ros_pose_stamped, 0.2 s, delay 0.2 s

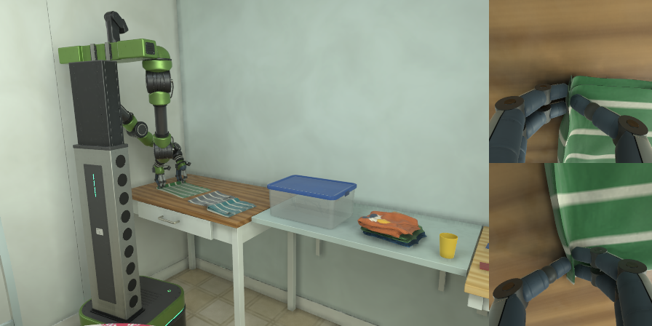R 444 123 794, -1 -3 -100, -37 -93 4, 1, tips 0 -8 139, 12 10 142, -12 10 143. L 606 62 793, -1 -3 -100, -35 -94 3, 1, tips 0 8 140, 12 -10 143, -12 -10 142. Base. Camera -1348 -1396 1400, 88 44 -20, 44 -90 -2
right_pose: {position: {x: 0.4442, y: 0.1226, z: 0.7940}, orientation: {x: 0.982, y: -0.189, z: -0.004, w: 0.018}}
right_gripper: {position: 0.0010}
right_thumb: {thumb_x: 0.0000, thumb_y: -0.0078, thumb_z: 0.1394}
right_index: {index_x: 0.0115, index_y: 0.0102, index_z: 0.1421}
right_middle: {middle_x: -0.0115, middle_y: 0.0103, middle_z: 0.1426}
left_pose: {position: {x: 0.6058, y: 0.0624, z: 0.7927}, orientation: {x: 0.984, y: -0.180, z: -0.002, w: 0.015}}
left_gripper: {position: 0.0008}
left_thumb: {thumb_x: 0.0000, thumb_y: 0.0080, thumb_z: 0.1395}
left_index: {index_x: 0.0115, index_y: -0.0101, index_z: 0.1427}
left_middle: {middle_x: -0.0115, middle_y: -0.0098, middle_z: 0.1425}
base: {forward: 0.0000, left: 0.0000, turn_left: 0.000}

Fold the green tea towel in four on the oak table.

right_pose: {position: {x: 0.4421, y: 0.1193, z: 0.7930}, orientation: {x: 0.982, y: -0.189, z: -0.007, w: 0.026}}
right_gripper: {position: 0.0000}
right_thumb: {thumb_x: 0.0000, thumb_y: 0.0061, thumb_z: 0.1342}
right_index: {index_x: 0.0115, index_y: -0.0019, index_z: 0.1385}
right_middle: {middle_x: -0.0115, middle_y: -0.0028, middle_z: 0.1391}
left_pose: {position: {x: 0.6036, y: 0.0591, z: 0.7922}, orientation: {x: 0.983, y: -0.181, z: -0.007, w: 0.023}}
left_gripper: {position: 0.0000}
left_thumb: {thumb_x: 0.0000, thumb_y: -0.0064, thumb_z: 0.1334}
left_index: {index_x: 0.0115, index_y: 0.0019, index_z: 0.1387}
left_middle: {middle_x: -0.0115, middle_y: 0.0023, middle_z: 0.1388}
base: {forward: -0.0001, left: 0.0000, turn_left: 0.000}
